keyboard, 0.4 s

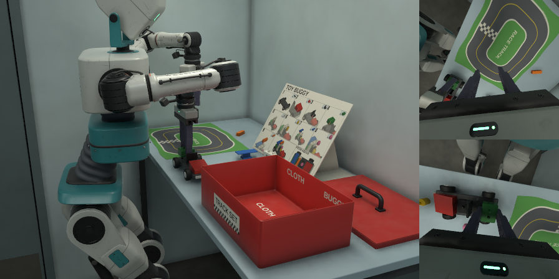R -89 535 1542, 0 100 0, -38 0 92, 41. L -70 410 1760, 0 100 0, 46 0 89, 54. Base. Camera 1375, 0 30 95, 100 1 0

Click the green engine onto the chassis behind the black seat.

R> f13 x10
